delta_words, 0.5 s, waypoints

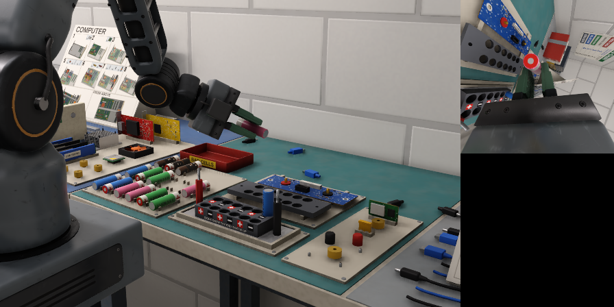R 36 265 1045, 88 47 12, 43 -87 26, 16. Base. Camera 1213, 0 29 96, 100 1 0

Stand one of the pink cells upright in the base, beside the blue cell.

R right 28 up 17 near 45 tipaway 31 cw 37 tipleft 1 close 16 B500500500
